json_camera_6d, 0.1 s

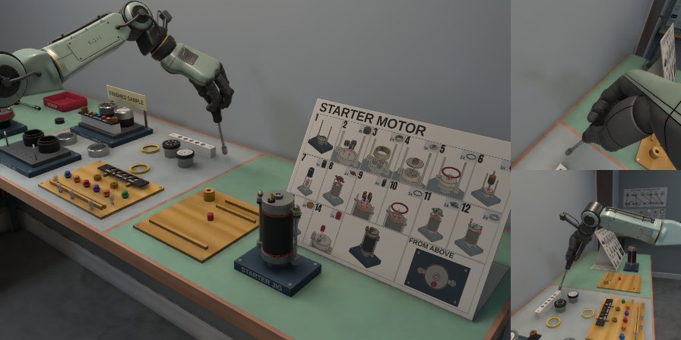R -106 -180 1306, 19 62 76, 91 17 -37, 14, tips 19 46 148, 28 73 150, 5 87 150, -16 64 143. Base. Camera 580, -1 -91 -42
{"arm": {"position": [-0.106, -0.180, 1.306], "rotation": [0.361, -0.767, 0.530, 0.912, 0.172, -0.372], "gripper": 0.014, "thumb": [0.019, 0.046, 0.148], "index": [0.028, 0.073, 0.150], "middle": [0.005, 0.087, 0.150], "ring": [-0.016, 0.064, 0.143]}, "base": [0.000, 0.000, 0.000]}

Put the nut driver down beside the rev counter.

{"arm": {"position": [-0.101, -0.176, 1.310], "rotation": [0.361, -0.767, 0.530, 0.912, 0.171, -0.373], "gripper": 0.000, "thumb": [0.018, 0.055, 0.145], "index": [0.027, 0.068, 0.148], "middle": [0.005, 0.082, 0.149], "ring": [-0.015, 0.065, 0.143]}, "base": [0.000, 0.000, -0.001]}
